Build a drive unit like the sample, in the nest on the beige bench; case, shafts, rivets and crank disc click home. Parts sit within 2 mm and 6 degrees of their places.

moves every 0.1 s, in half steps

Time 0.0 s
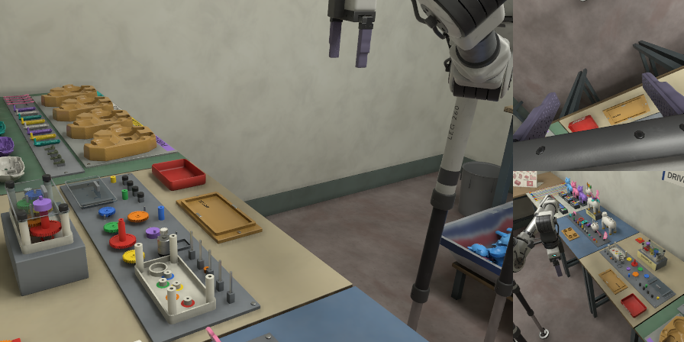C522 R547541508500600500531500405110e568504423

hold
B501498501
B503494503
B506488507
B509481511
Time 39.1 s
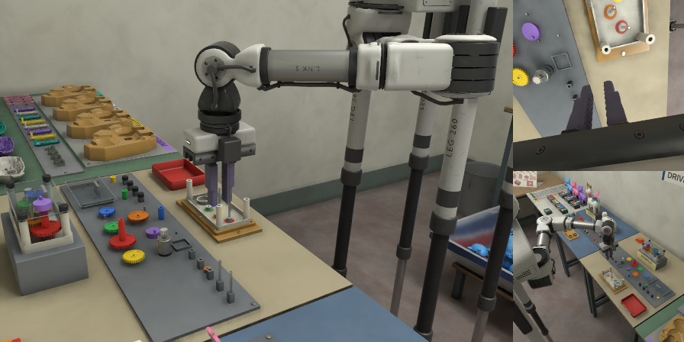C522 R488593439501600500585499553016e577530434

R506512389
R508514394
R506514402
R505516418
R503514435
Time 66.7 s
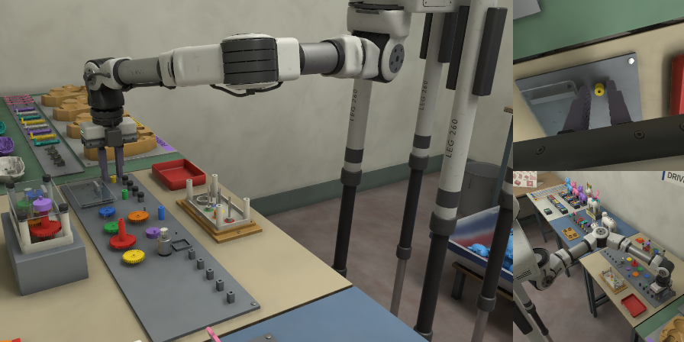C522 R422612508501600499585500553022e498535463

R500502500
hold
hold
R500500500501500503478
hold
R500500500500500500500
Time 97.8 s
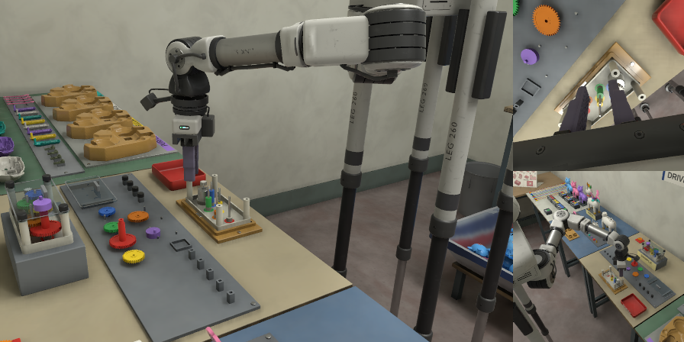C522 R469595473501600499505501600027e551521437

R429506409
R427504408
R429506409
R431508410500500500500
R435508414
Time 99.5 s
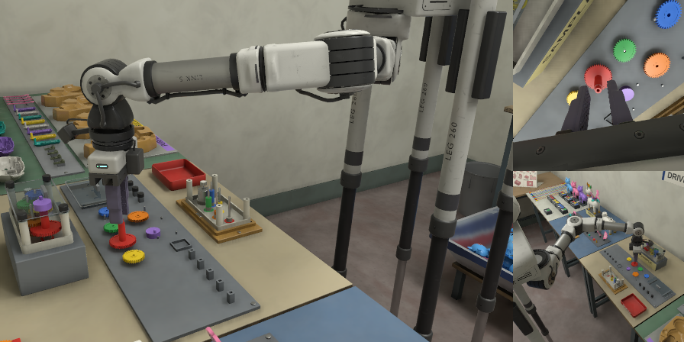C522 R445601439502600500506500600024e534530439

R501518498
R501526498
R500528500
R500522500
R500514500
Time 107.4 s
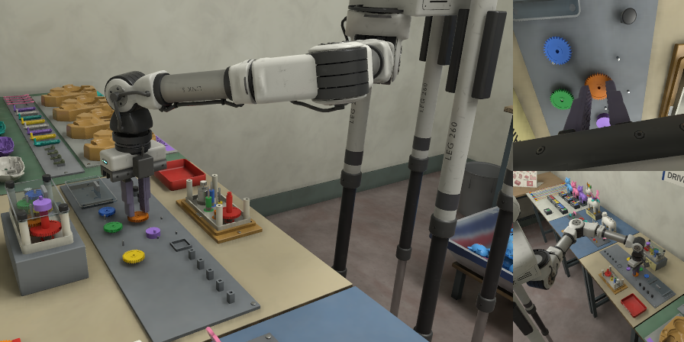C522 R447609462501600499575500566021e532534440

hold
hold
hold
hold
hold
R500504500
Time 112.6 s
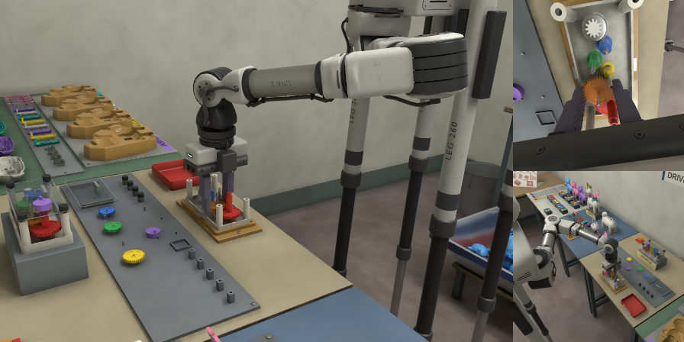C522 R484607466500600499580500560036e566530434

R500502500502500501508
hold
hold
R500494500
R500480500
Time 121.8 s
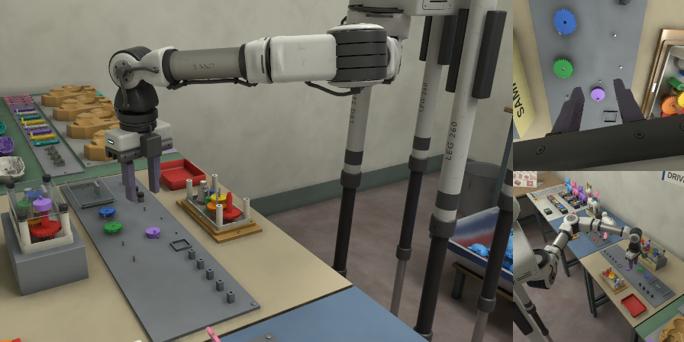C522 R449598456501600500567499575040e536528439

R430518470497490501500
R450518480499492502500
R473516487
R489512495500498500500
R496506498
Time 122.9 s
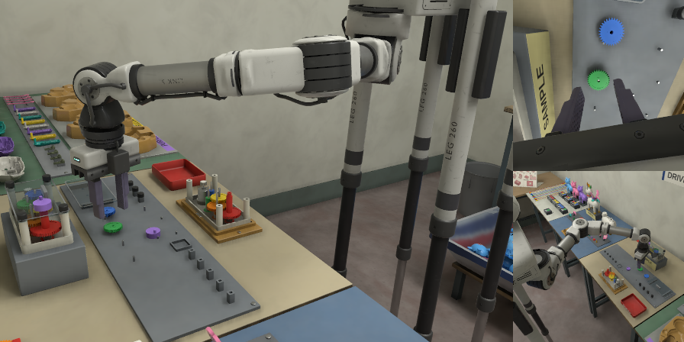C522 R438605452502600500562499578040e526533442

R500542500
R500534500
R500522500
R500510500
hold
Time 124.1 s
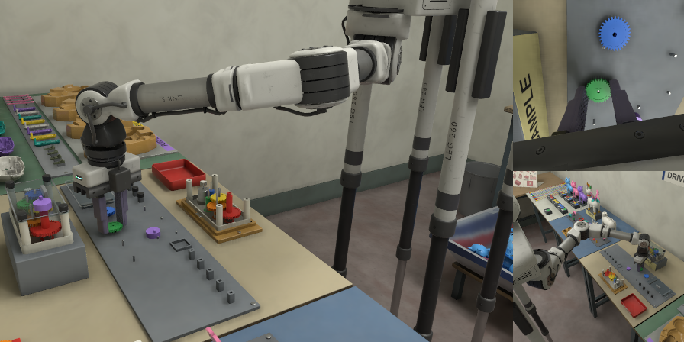C522 R438612452501600500562499578030e526537442

hold
R500494500
R500484500
R500464500
R500440500
R520434510500504500500
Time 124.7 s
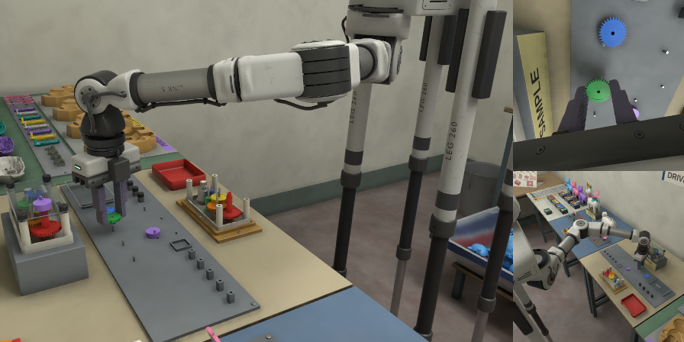C522 R438605452501600500562499578030e526533442

R556450528500514500500
R584468542500520500500
R595478547500522500500
R597484548501522498500e575484479
R597486548501522498500e573488483
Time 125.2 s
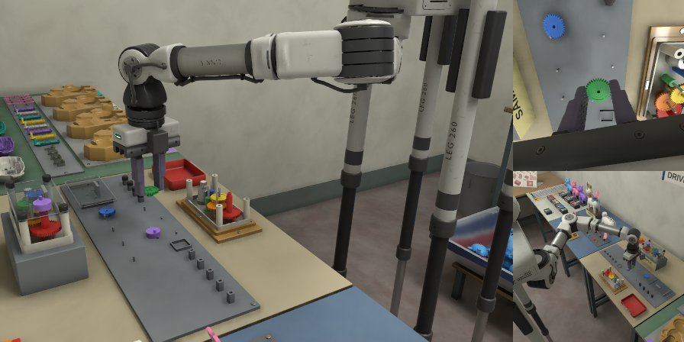C522 R456596461500600499573501568030e542526437

R595490547501522498500
R589490546501520498500
R578496541501518498500
R563498531500516500500
R543504521500512500500
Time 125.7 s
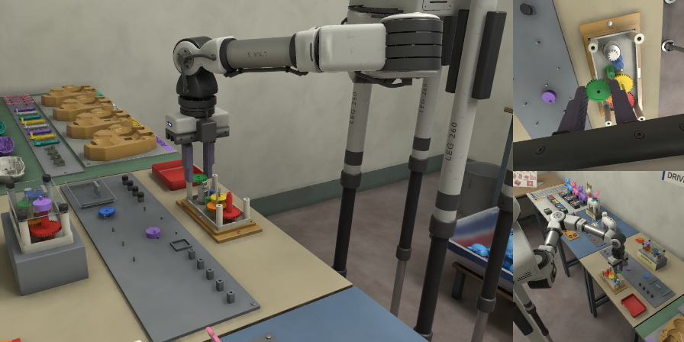C522 R476594472500600499584501555030e558523435

R523510512
R511510505
R504506502
hold
hold
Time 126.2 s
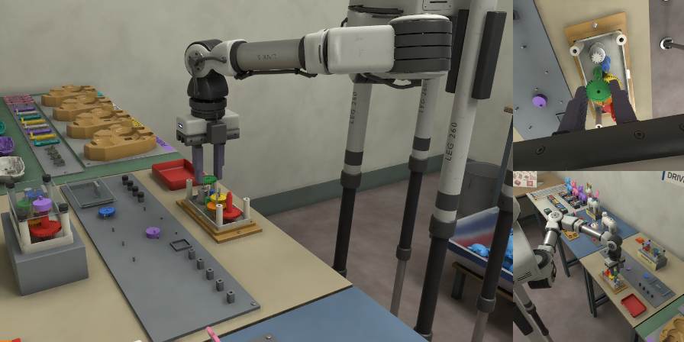C522 R480596473500600499585501553030e560524435

R500504500
R500506500
R500510500
R500514500
R500520500
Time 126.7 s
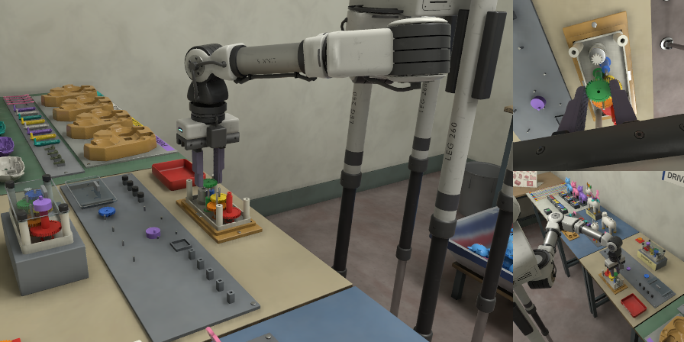C522 R479598473500600499585501553030e560525435

R500524500
R500526500
R500522500
R500516500
R500510500
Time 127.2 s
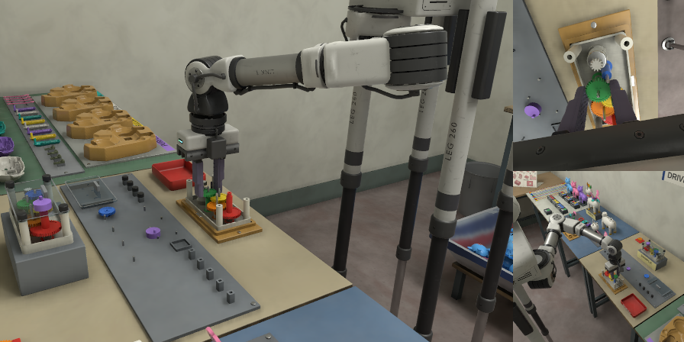C522 R479603473500600499585501553030e559527434

hold
hold
R500500500
hold
hold
hold
R500500500500500500510
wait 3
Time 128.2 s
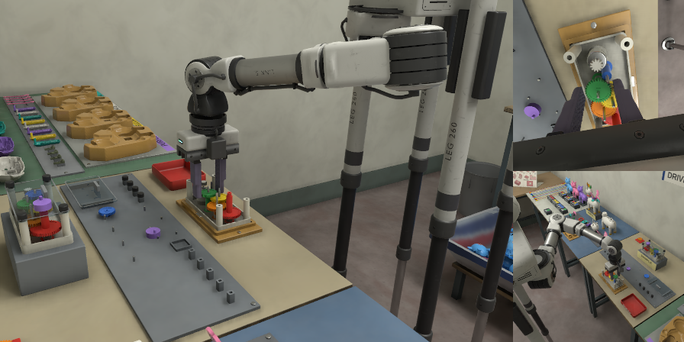C522 R479603473500600499585501553040e559527434

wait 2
R500496500
R500486500
R498472499
R494452499
R477450497
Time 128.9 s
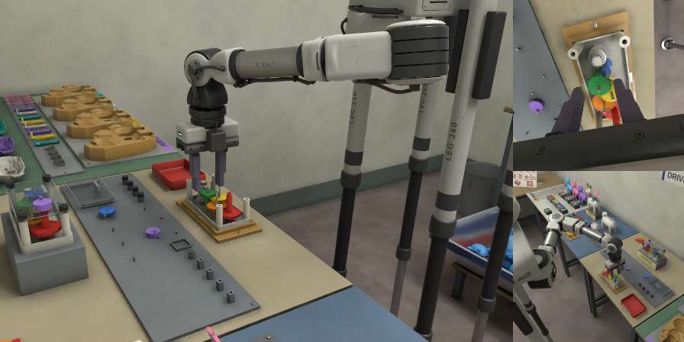C522 R479598473500600499585501553040e559525435

R440478495
R407512489
R392530489
R390530488
R392530489
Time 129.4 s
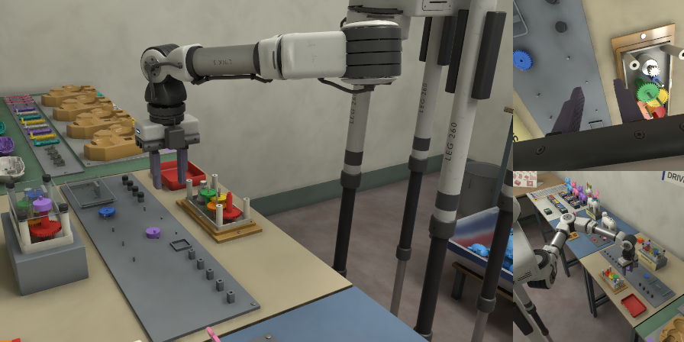C522 R458599471501600499585500553040e541527438

R394532488
R399532488
R407530489
R422526490
R443524494
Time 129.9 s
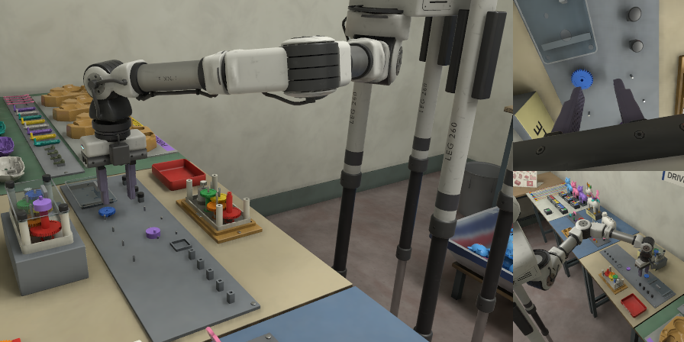C522 R435606468502600499585499553040e521534445

R469520496
R486516497
hold
hold
hold
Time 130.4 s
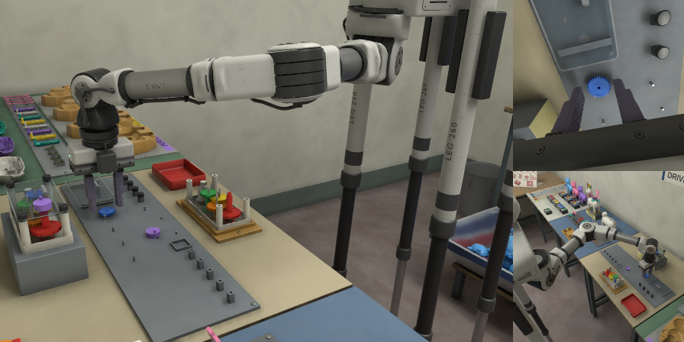C522 R431609467501600499585500553040e517536447

R500506500
R499512502502502501500
R499516502
R500512500
hold
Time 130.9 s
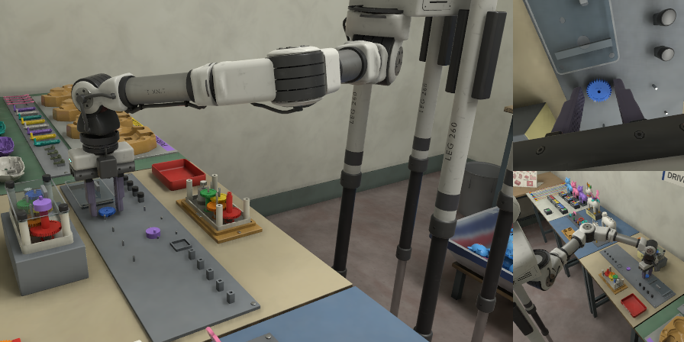C522 R431612467501600499585500552040e517538447

hold
hold
R500500500500500500460
hold
hold
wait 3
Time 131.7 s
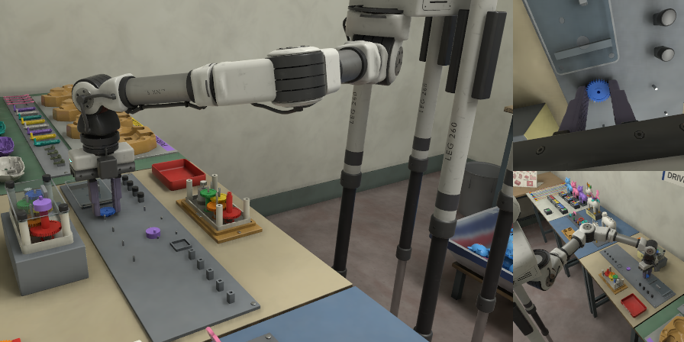C522 R431612467501600500585500552028e517538447

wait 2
R500492500
R500480500
R518466504
R550458512
R583456517
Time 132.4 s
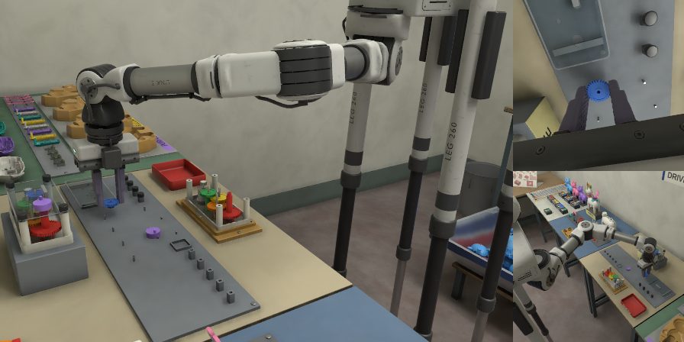C522 R434606468500600499585500552028e521534445

R606458521
R613460525501498498500
R617464525
R615468526
R615474524
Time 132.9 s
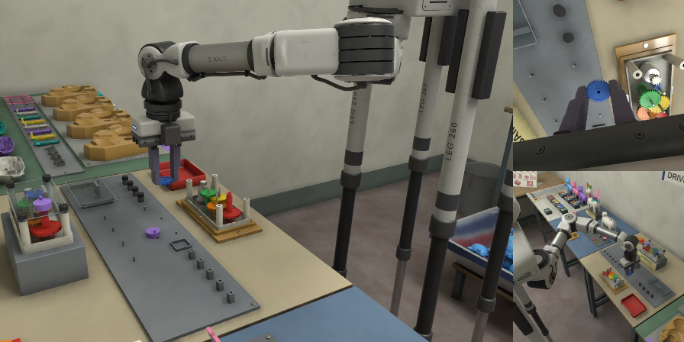C522 R461596474500600499585501553028e543525438

R605480523e580486486
R589490520
R562502515
R534512508
R513514502
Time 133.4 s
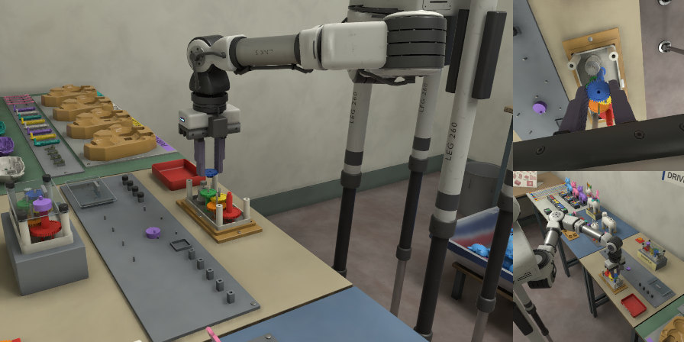C522 R480595479500600499585501553028e558523435

hold
hold
R500500500
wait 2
R500504500
R500506500
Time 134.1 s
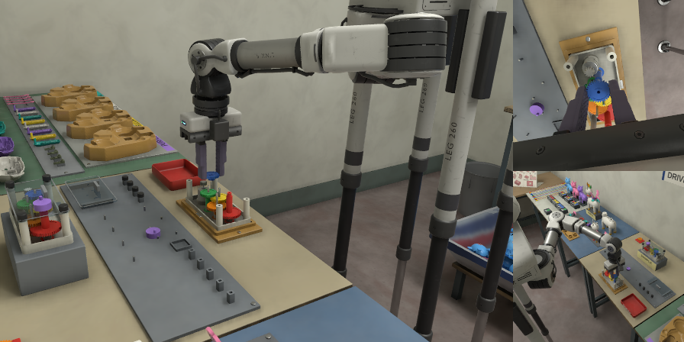C522 R480596479500600499585500553028e558523435

R500510500
R500512500
R499516502
R500518500
R500518500
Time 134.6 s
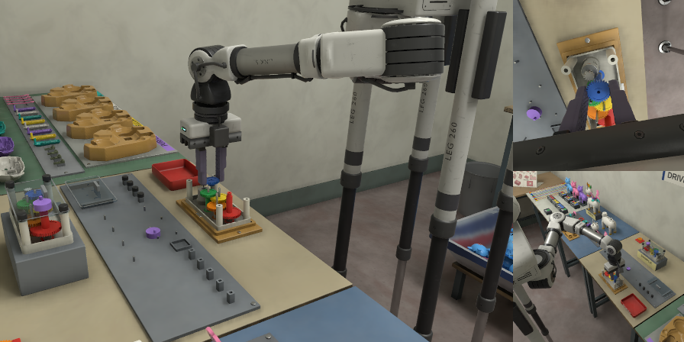C522 R480599479500600499585500553028e558525435

R500514500
R500510500
R500508500
hold
hold
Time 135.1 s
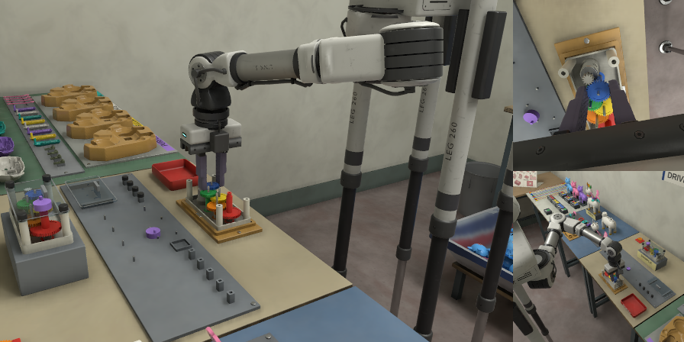C522 R480602479500600499585500553028e557526435

R500502500500500500510
R500502500500500500508
hold
hold
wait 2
R500498500
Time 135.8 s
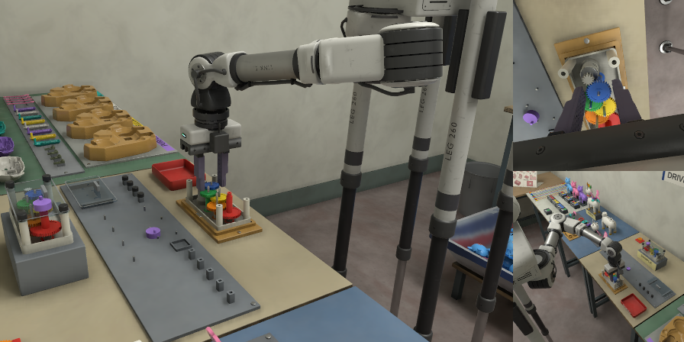C522 R480602479500600499585500553036e557526435

R500488500
R499476502
R490456502
R475444505
R443458512
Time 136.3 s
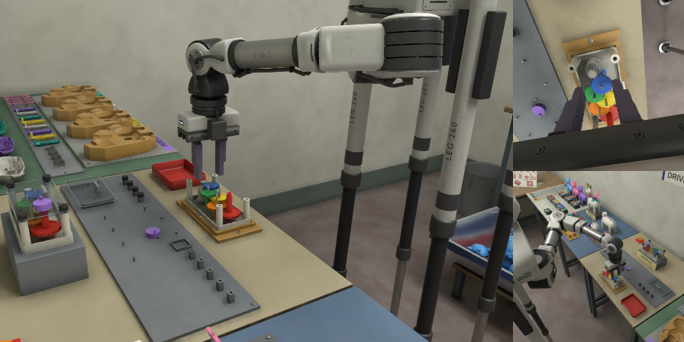C522 R478594479500600499585501553036e556523436

R411488521
R392510524
R389518525
R392520524
R392522524
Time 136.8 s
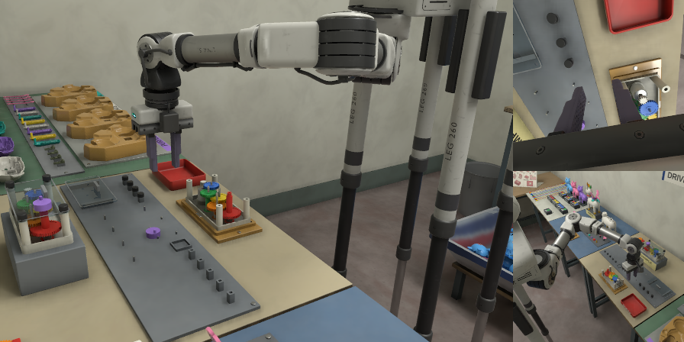C522 R454595485501600500585500553036e532525441

R391524522
R391526522
R395528522
R403528521
R420526516
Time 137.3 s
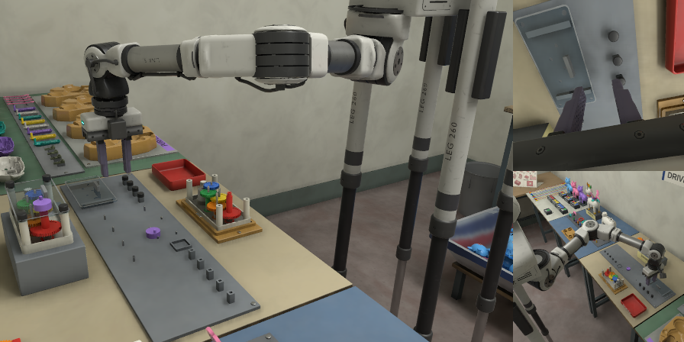C522 R428601490501600500585499553036e509531454

R438522512
R461520507
R479516503
R494510499
hold
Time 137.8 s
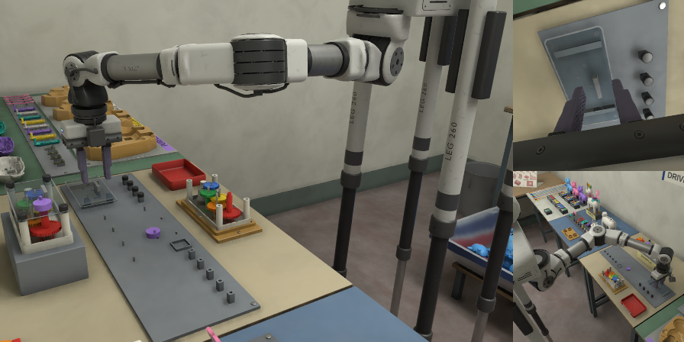C522 R419606492501600499585500553036e502535460

hold
hold
R499512497500500500486
R497520496
R499524497
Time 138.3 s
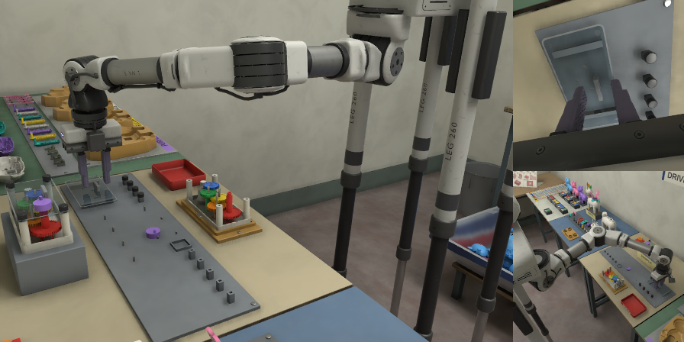C522 R418608491501600499585500553027e502536460

R500518500
hold
R500502500
hold
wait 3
R500500500499498502478
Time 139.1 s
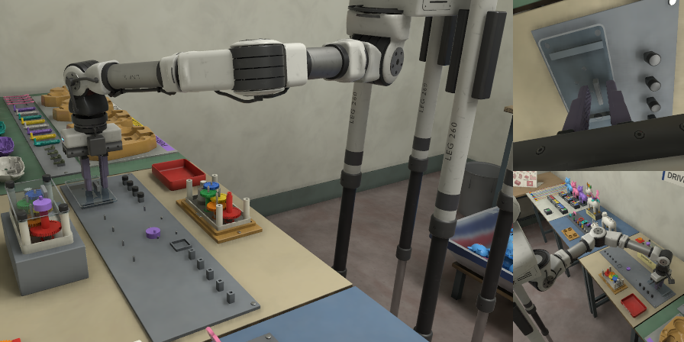C522 R419610491501600499585500553022e502537460

hold
hold
hold
hold
hold
R500494500
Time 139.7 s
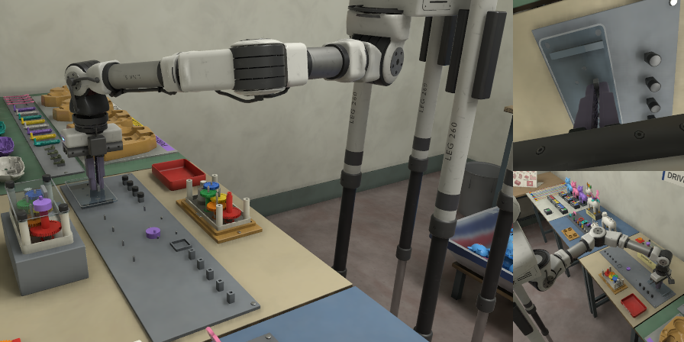C522 R419610491500600499585501553005e502537459

R500482500
R516470495
R546464487
R578466478
R596468474501500498500
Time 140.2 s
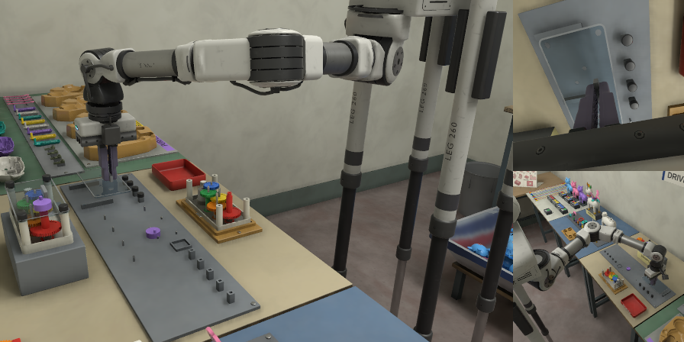C522 R429603488499600499585501553005e509532454

R605470472
R609472469
R612474469
R611476470
R611478470
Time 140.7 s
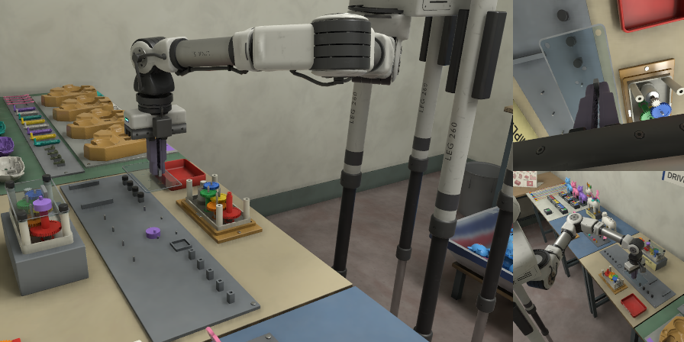C522 R456596482499600499585501553005e532525441

R611480470
R611482470
R606486470e610492481
R594490473
R578498478
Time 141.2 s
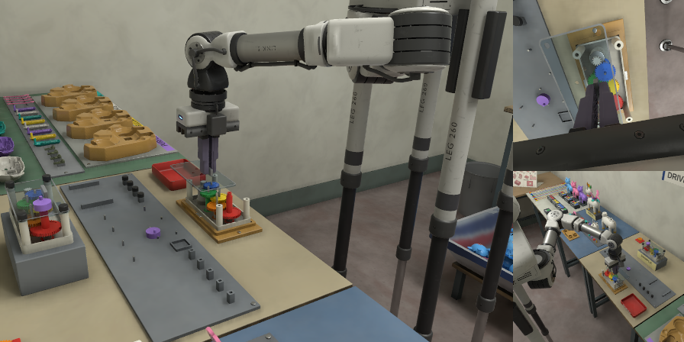C522 R481592475499600499585501553005e560521435

R554506486
R530514493
R511514496
R503508499
hold
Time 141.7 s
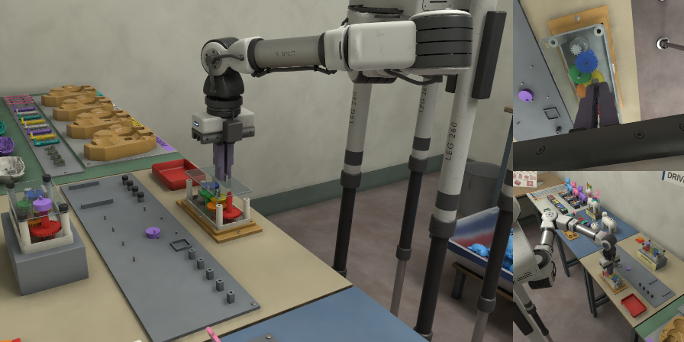C522 R487594473500600499585501553005e567522435

hold
R500502500
R500506500
R500510500
R500512500
R500514500
